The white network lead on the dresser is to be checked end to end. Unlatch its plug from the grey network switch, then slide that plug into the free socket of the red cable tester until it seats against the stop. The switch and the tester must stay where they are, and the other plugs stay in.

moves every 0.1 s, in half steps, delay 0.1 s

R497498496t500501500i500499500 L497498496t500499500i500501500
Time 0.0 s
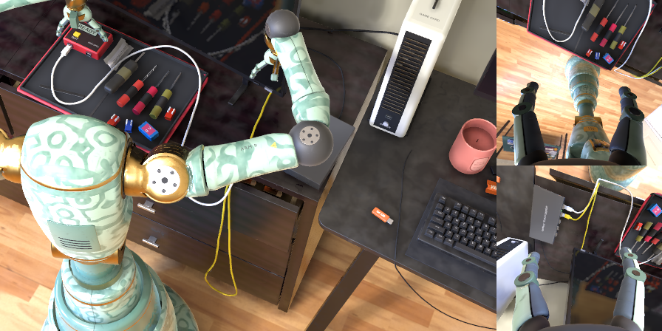C560 R539854513500600500401500510083t500451596i500549597e552821451 L436845530500600500599500490083t500550596i500451597e377811508

R500498491t500509500i500488500 L507498495t500490500i500512500
R502498481t500512500 L523498489t500488500i500512500
R507498472t500511499i500490499 L540500481t500489500i500511500
R508498464t500508499i500490499 L552500479t500492500i500510500
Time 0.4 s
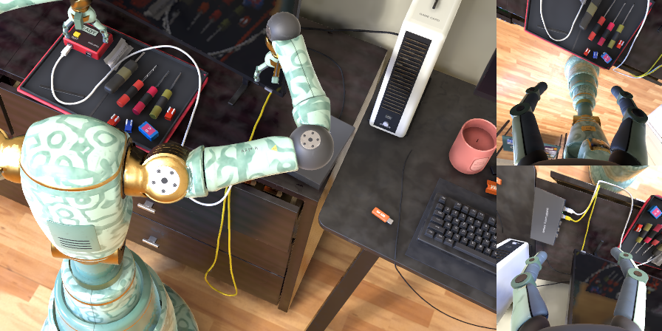C560 R540854510500600500401500510064t500462597i500537597e552823448 L441845528500600500599500490064t500538597i500463597e381810509

R507498466t500506500i500489500 L552498479t500494500i500511500
R506498469t500505500i500488500 L542498482t500495500i500511500
R503498479t500505500i500488500 L524500487t500495500i500511500
Rt500506500i500489500 L508500493t500494500i500512500
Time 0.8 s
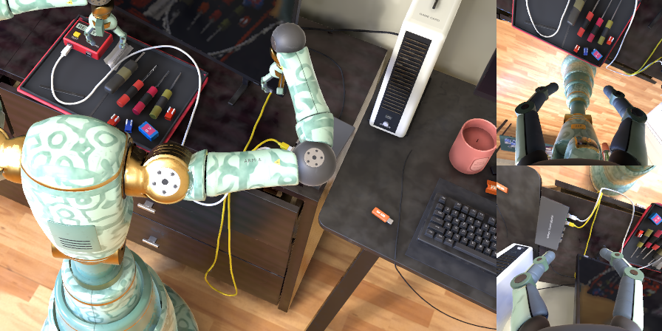C560 R542854504500600500401500510046t500469596i500526597e553827444 L450845525500600500599500490047t500531597i500474597e388809511

Rt500507500i500495500 Lt500493500i500505500
R496498498t500508500i500496500 Lt500492499i500506499
Rt500506500 Lt500489499
Rt500510498i500482494 Lt500490498i500517494
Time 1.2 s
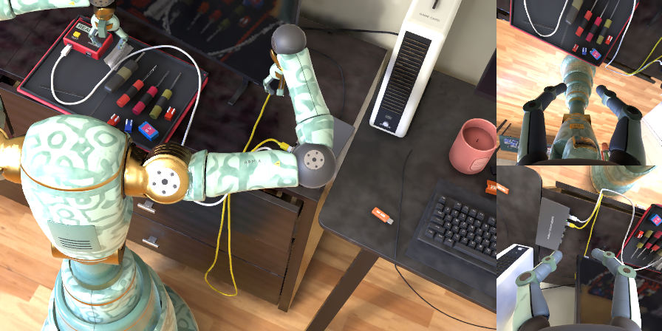C560 R542854504500600500401500510030t500477596i500518597e553827443 L451845525500600500599500490029t500522596i500482597e389809511

Rt500505500i500499500 Lt500496500i500502500
R495496496t500509498i500489496 L495496496t500490497i500514495
Rt500500501i500507502 Lt500500501i500494502
hold
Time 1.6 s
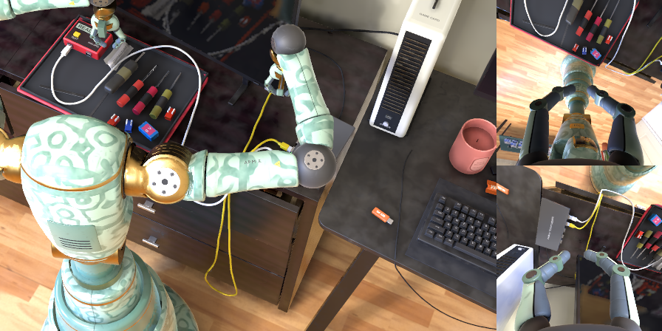C560 R542854503500600500401500510011t500486595i500509595e553827443 L450845524500600500599500490007t500511595i500494594e389809511

hold
hold
L496500498
R497504496e500506504 L496506498e501512503
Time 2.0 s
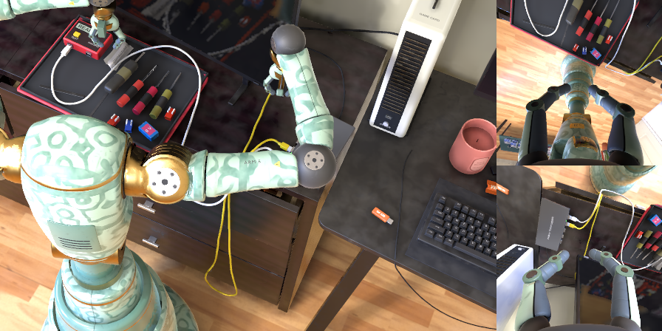C560 R542854503500600500401500510021t500484596i500516597e553827443 L450845524500600500599500490019t500515596i500486596e389809511

R497514496e500520504 L496516498e501528507
R498526499e501534507 L498528499e502544510
R498536499e501544507 L498538499e504554511
R498546499e501552507 L498546499e503562512
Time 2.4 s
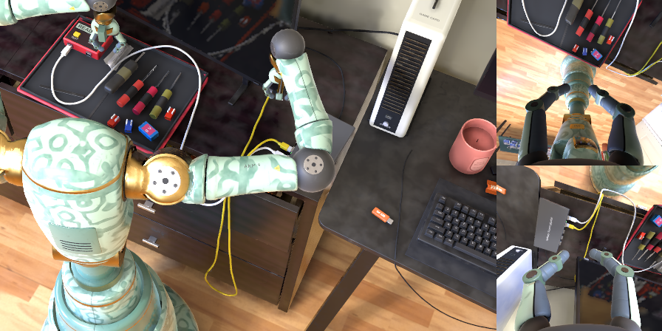C560 R542859504500600500401500510021t500484596i500516597e553832444 L450850525500600500600500490019t500515596i500485596e389814512

R499552497e500554504 L496552498e501566512
R497554496e501552503 L497554496e501564512
R496550498e500550504 L497550496e501560512
R496544498e501548507 L498544499e502556510
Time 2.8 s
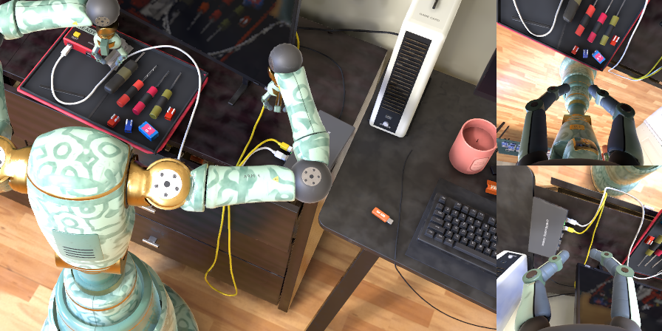C560 R542872504500600500401500510021t500484596i500516597e554846444 L450863525500600500599500490019t500515596i500485596e389831515

R498540499e501548507 L498542499e502554510
R499544497e502548505 L499546497e502556510
R497546496e500548504 L497546496e502556510
R496542498500500500500e502546505 L497542496e502554510
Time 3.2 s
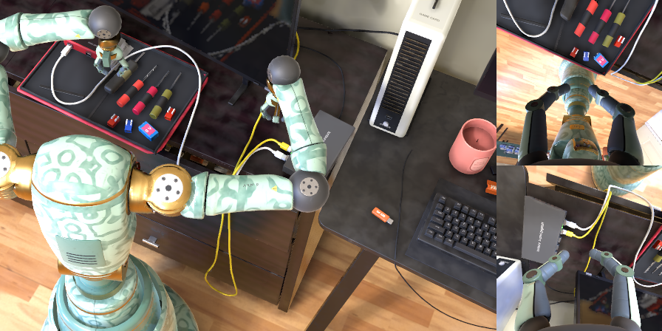C560 R542880504500600500401500510021t500484596i500516597e554854444 L450872525500600500599500490019t500515596i500485596e389840517

R498540499e501544507 L496540498e502552510
R499540497e502544505 L498540499e502552510
R497540496e500544504 L498542499e502552510
R496538498e502542505 L499540497e502550510
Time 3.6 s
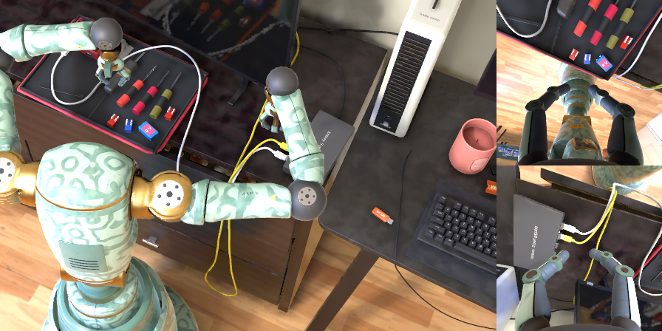C560 R542891504500600500401500510021t500484596i500516597e554867444 L450882525500600500599500490019t500515596i500485596e389854519

R498538499e500540504 L497538496e502548510
R499536497e500538504 L497536496e502548510
R499534497e500536504 L496536498e502546510
R497532496e500534504 L499534497e505544509
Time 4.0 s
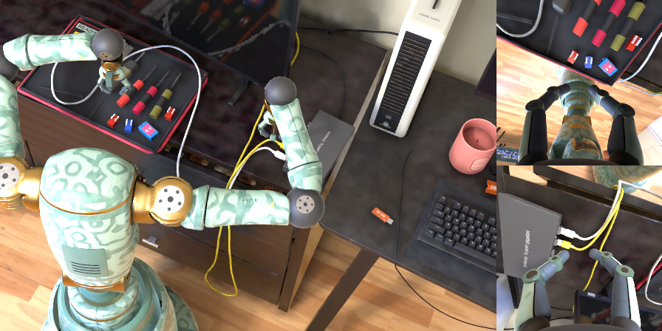C560 R542898504500600500401500510021t500484596i500516597e554873444 L450889525500600500599500490019t500515596i500485596e389861521

R497528496e500532504 L499528497e505542509
R497520496e501530507 L497520496e505538509
Re501524507 L497510496e504528506
Re501512507
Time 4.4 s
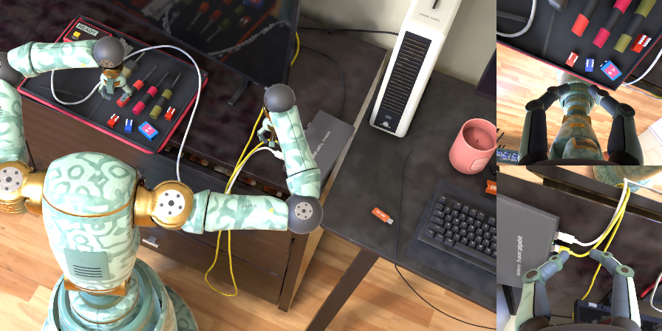C560 R542904503500600500401500510021t500484596i500516597e554882445 L450895524500600500599500490019t500515596i500485596e390871523

R498498499e500502504
Re500498504
Re501498503
hold
hold
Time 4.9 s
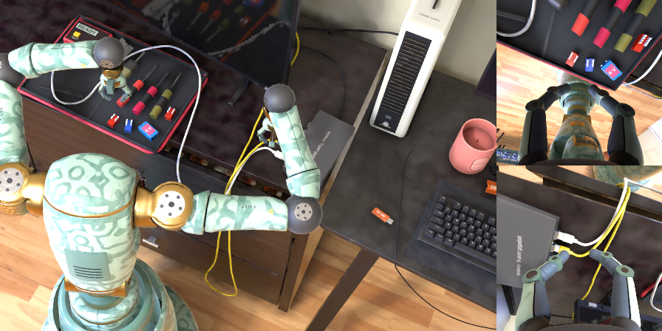C560 R542904503500600500401500510021t500484596i500516597e554882445 L450895524500600500599500490019t500515596i500485596e390871523

hold
R496500498
R490502497502496505500
R481504498505492513500
R470506497508488524500
R457506497510482534500
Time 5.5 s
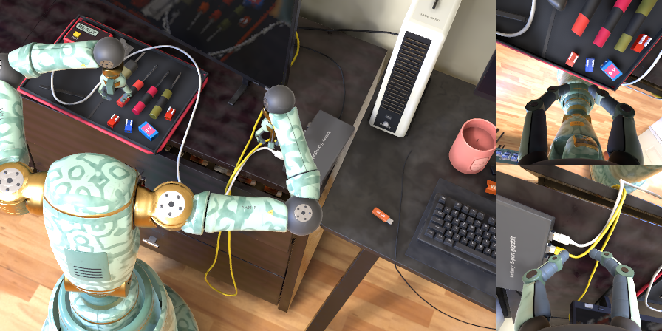C560 R540904503495600501400495507021t500484596i500516597e554882444 L450895524500600500599500490019t500515596i500485596e390871523

R446502496515480543500
R436496496520480552500
R427486496526482561500
R424472497532484568500
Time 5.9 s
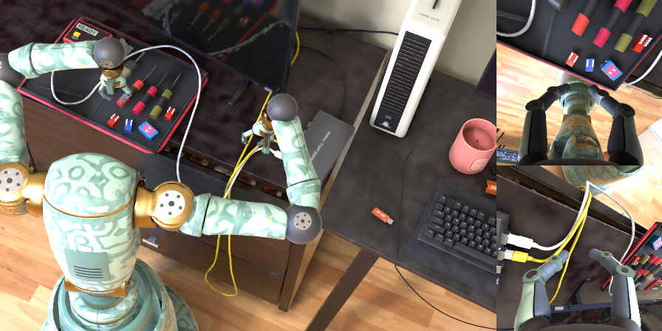C560 R529905503464593509407465492021t500484596i500516597e554884440 L450895524500600500599500490019t500515596i500485596e390871523

R428456499535492575500
R437440503540502579500
R453424506541512582500
R475412510540526583500e486514456
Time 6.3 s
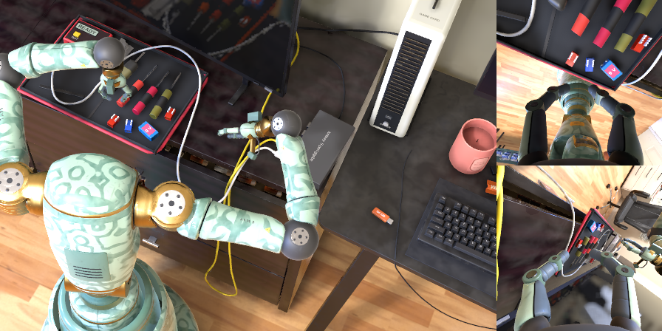C560 R513896504422556526438427472021t500484596i500516597e552888431 L450895524500600500599500490019t500515596i500485596e390871523

R503410517538540583500e483508452
R533416520531552579500e480510453
R560430522519560576500e479518457
R582454519507568572500e476512457
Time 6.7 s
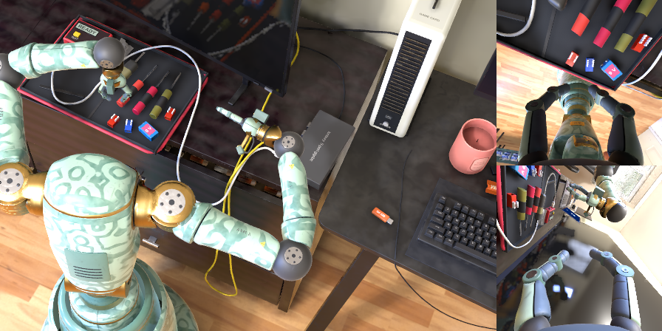C560 R513876508418494557479411460021t500484596i500516597e548891421 L450895524500600500599500490019t500515596i500485596e390871523

R595482515493570565500e474508457
R601514506480568559500e472512460
R597540497469564556500e471514459
R583564489460556552500e472508462
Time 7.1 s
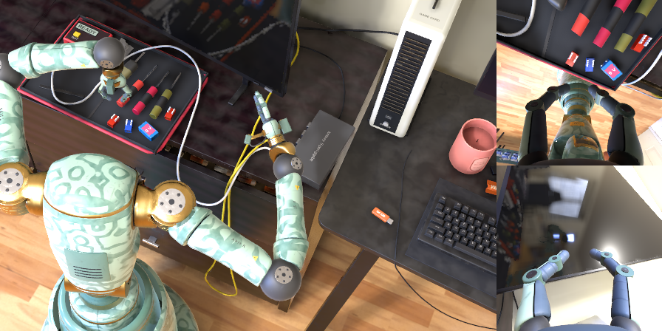C560 R537873512473468591508405469021t500484596i500516597e541894409 L450895524500600500599500490019t500515596i500485596e390871523

R563580479453544546500
R541588471451532543500
R521586466452522539500e472504471
R504580464456514537500e475506477
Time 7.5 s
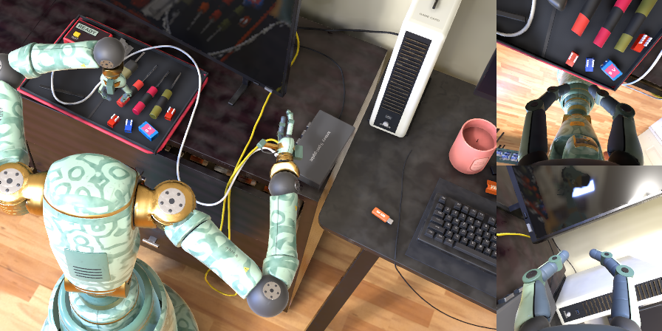C560 R549889508506495600531405493021t500484596i500516597e536894403 L450895524500600500599500490019t500515596i500485596e390871523

R490572466462506533500e478508481
R482558467466500528500e482506487
R481544471474498523500e485500489
R480532477481496517500e490500493
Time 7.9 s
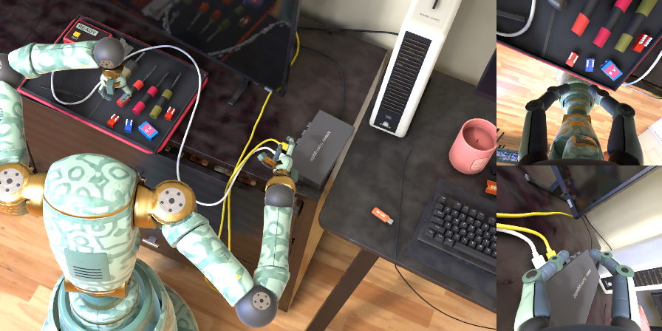C560 R548905501510526596553417517021t500484596i500516597e530895398 L450895524500600500599500490019t500515596i500485596e390871523

R484522483487496514500e494500495
R491510491e497502496
R495502496
R498498499500500500500
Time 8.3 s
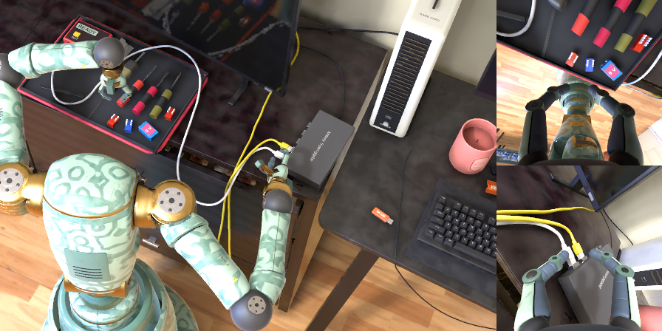C560 R545911498505537593561425527021t500484596i500516597e528895396 L450895524500600500599500490019t500515596i500485596e390871523

R499496497
hold
hold
L503500495496498498500
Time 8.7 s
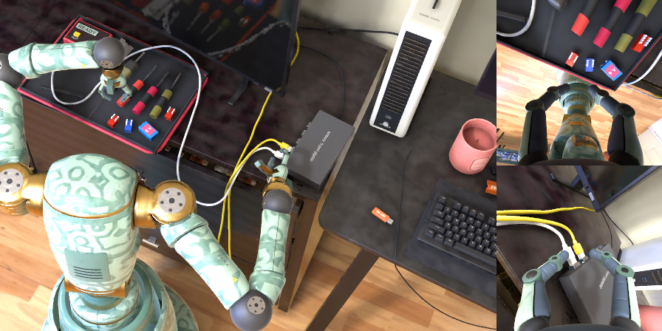C560 R545911498504537593561425527021t500484596i500516597e528895396 L450895524500600500599500490019t500515596i500485596e391871523

L512504484487496494500e502502501
L524508469477494489500e508502502
L535508455466492484500e513512504
L548504441455486483500e522514506
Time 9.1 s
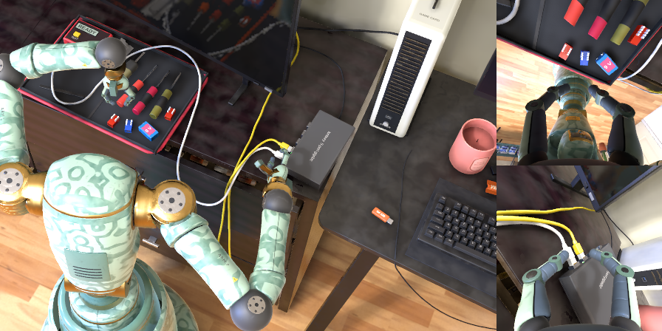C560 R545911498504537593561425527021t500484596i500516597e528895396 L453896521504599490600495493019t500515596i500485596e391872523

L559498428442478483500e526514506
L566486418428472483500e524514505
L571472417417464487500e529518505
L577454422405458494500e533524505
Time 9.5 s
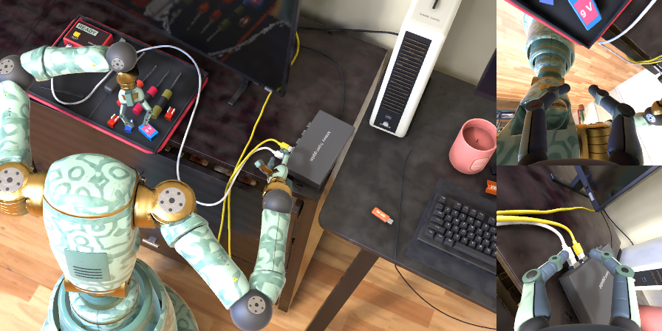C560 R545911498504537593561425527021t500484596i500516597e528895396 L466895506520586453598484513019t500515596i500485596e396874524

L584438432394452504500e536526504
L588426451386448516500e539528503
L593420478378446528500e539530501
L598426505373448539500e538530498
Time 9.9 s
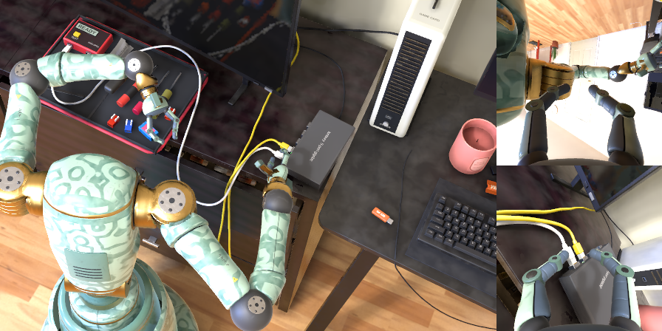C560 R545911498505537593561425527021t500484596i500516597e528895396 L485882491543534417586512550019t500515596i500485596e404879525

L600442532368450548500e544530497
L600468555368454559500e540530495
L596500568367460565500e541530493
L591532570370464568500e540530490
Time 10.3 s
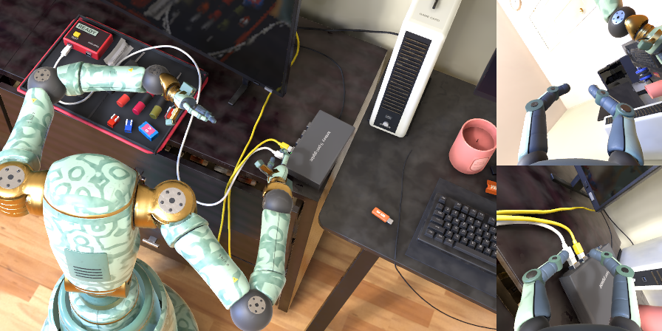C560 R545911498505537593561425527021t500484596i500516597e528895396 L507869498573479435550582529019t500515596i500485596e413885524

L581560563375470571500e538528490
L567584550380474571500e536526489
L552598534389476569500
L540602515400482565500
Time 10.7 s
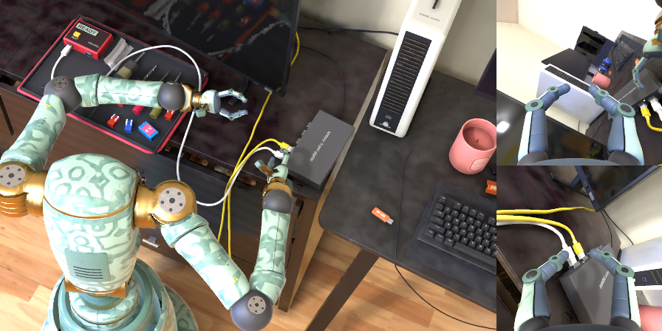C560 R545911498504537593561425527021t500484596i500516597e528895396 L525882512596482477504586449019t500515596i500485596e421891522

L528598498412484560500
L515588487424486552500e526518488
L505574480436490545500e520516490
L500558478451494537500
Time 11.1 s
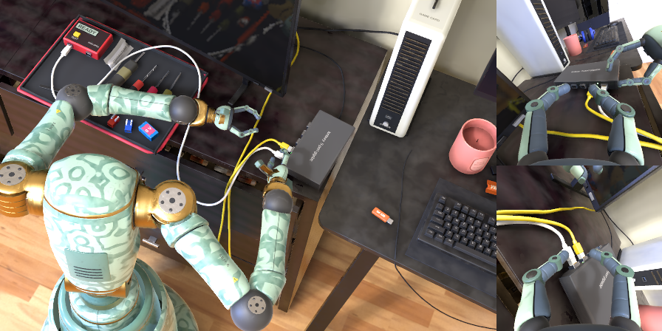C560 R545911498505537593561425527021t500484596i500516597e528895396 L532904513598517490485531406019t500515596i500485596e427895520

L499542479466496526500
L498524486480498515500
L497508492492498507500
hold
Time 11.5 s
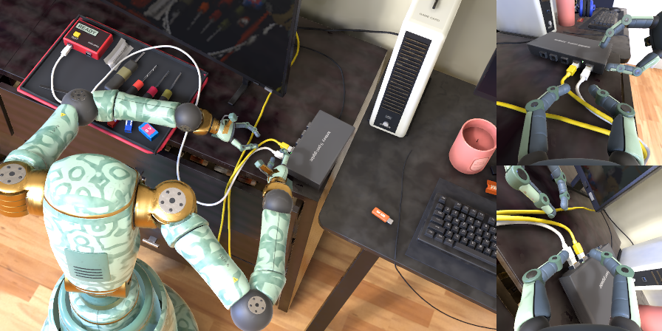C560 R545911498504537593561425527021t500484596i500516597e528895396 L532914510593533486485501401019t500515596i500485596e429897518

L497496496500500500500
hold
Rt500497500i500498500
Rt500487500i500486498
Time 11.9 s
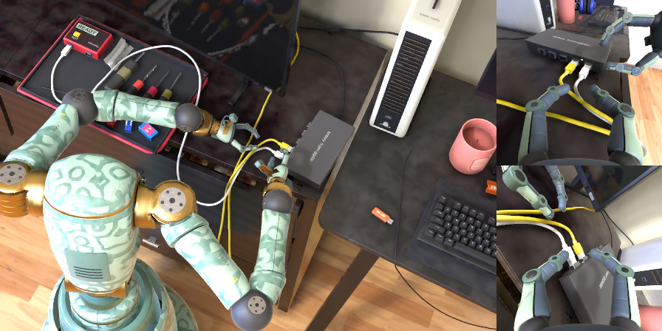C560 R545911498504537593561425527021t500484596i500516597e528895396 L532914509593534486485500401019t500515596i500485596e429897518

hold
Rt500491500
hold
hold
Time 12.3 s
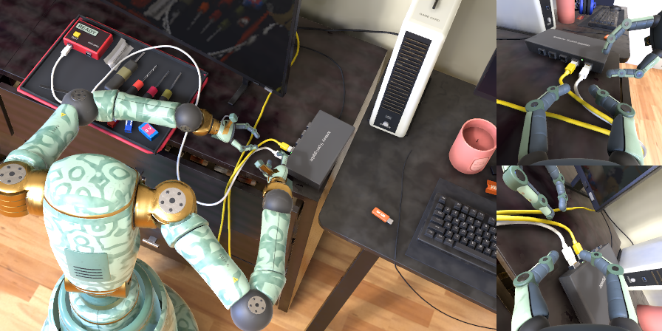C560 R545911498504537593561425527021t500471597i500503595e528895396 L532914509593534486485500401019t500515596i500485596e429897518

hold
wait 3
R499502497498502499500 L511506496500500496500
R501504498499504497500 L524512492499500493500
R502508496499506497500 L532516489500500491500
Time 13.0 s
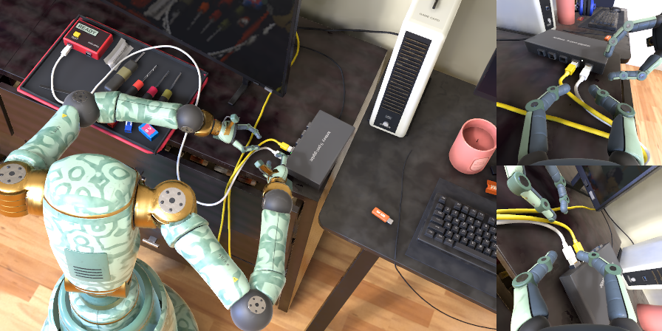C560 R545911498506538592561425527021t500470597i500502595e528895396 L534915509594532486486500401019t500515596i500485596e430897518

R502508496499508497500 L534516490501500489500
R503510495499508497500 L529514490498502490500
R503512495499510497500 L523512489499502493500
R502512496499510497500 L519510489500500496500
